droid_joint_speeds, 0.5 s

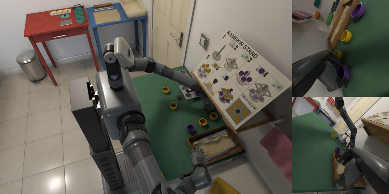R joints -25 107 -29 122 11 24 34, 377 -293 96, 21 18 -96, 39 89 25, 58, tips 17 10 124, 27 84 125, 6 84 124, -16 84 121. L joints 49 36 -59 75 76 -38 -59, 677 70 30, 42 3 -91, -6 100 1, 45, tips 17 -18 123, 26 -79 125, 6 -80 124, -15 -73 121. Torso joints 720. Base. Camera 5 -607 1148, 18 62 -77, 95 -30 -1

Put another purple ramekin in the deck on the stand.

[0.00, 0.00, 0.00, 0.00, 0.01, 0.00, 0.00, 0.40, 0.000, 0.000, 0.000, 0.000, 0.000, 0.000, 0.000, 0.000, 0.000, 0.000, 0.000, 0.000, 0.00, 0.04, 0.01, 0.08, -0.03, -0.02, 0.05, 0.68, 0.000, 0.008, 0.002, 0.002, -0.005, 0.001, 0.000, -0.003, 0.001, 0.000, 0.000, 0.000, 0.000, 0.000, 0.000, 0.000]
